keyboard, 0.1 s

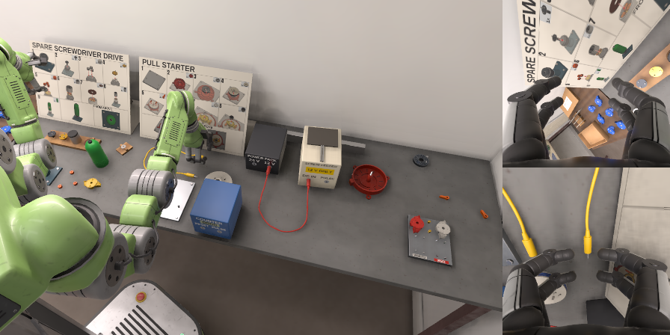R -191 954 808, 15 99 3, 27 -7 96, 30, tips 19 -23 131, 18 23 130, -18 22 131, -18 -23 130. L -763 736 988, -15 79 60, 19 62 -76, 75, tips 18 46 147, 18 -45 147, -18 -46 147, -18 45 147. Base. Camera 981, -1 79 62, 100 2 0

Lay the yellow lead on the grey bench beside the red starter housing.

-
